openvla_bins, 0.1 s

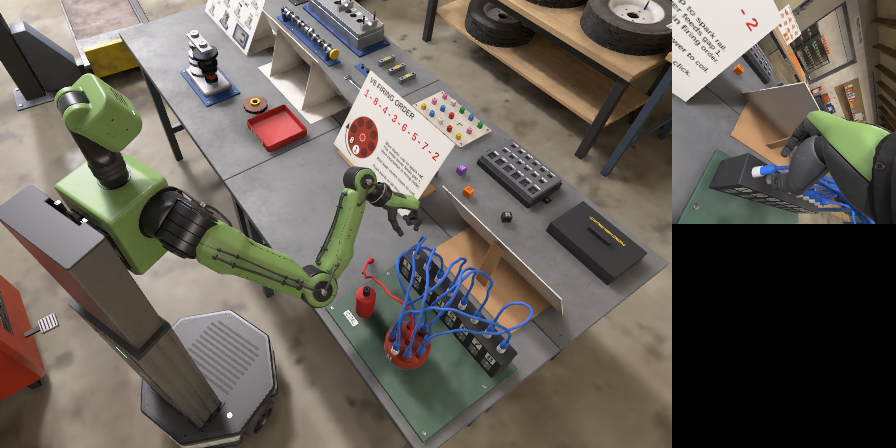R 198 14 1330, 23 84 50, 94 -32 12, 16, tips 15 25 124, 15 69 125, 6 43 74, -10 40 66. Base. Camera 2113, 0 -58 -81

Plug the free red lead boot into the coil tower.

130 127 131 127 128 129 44 128 128 128 128 128 128 128 128 128 128 128 128 120 128 131
